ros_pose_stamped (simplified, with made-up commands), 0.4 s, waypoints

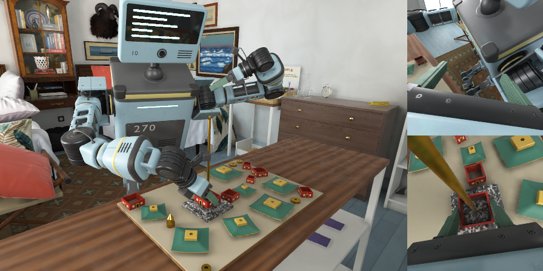R 552 70 52, -25 62 -75, 93 37 0, 59. L 269 212 371, -44 -75 -50, -87 50 1, 110. Base. Camera 1223 -213 477, -89 35 -29, 37 93 2
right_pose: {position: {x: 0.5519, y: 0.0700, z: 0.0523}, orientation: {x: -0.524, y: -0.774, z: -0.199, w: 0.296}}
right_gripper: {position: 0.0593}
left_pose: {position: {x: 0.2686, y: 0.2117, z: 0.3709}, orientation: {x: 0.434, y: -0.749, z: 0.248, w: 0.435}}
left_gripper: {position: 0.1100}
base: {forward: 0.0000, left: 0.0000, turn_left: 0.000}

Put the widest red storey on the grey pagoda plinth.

right_pose: {position: {x: 0.5520, y: 0.0700, z: 0.0505}, orientation: {x: -0.525, y: -0.774, z: -0.197, w: 0.296}}
right_gripper: {position: 0.0703}
left_pose: {position: {x: 0.2690, y: 0.2116, z: 0.3711}, orientation: {x: 0.434, y: -0.746, z: 0.252, w: 0.439}}
base: {forward: 0.0000, left: -0.0001, turn_left: 0.000}
